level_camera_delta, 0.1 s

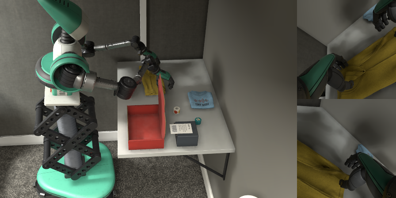R 99 1341 1881, 0 100 -1, 99 0 14, 50, tips 15 14 125, 21 79 125, 4 79 125, -13 80 121, -28 82 109. L 19 1331 2078, -1 100 0, -99 -1 -13, 50, tips 15 -14 124, 21 -79 125, 4 -79 125, -13 -80 121, -28 -82 109. Base. Camera 1381, 0 61 79, 100 0 0

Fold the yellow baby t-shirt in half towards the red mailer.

R499500502500501505501t500500500m500500500l500500500 L502500493499500504500t500500500m499499500r500500501l501500500 B500500500
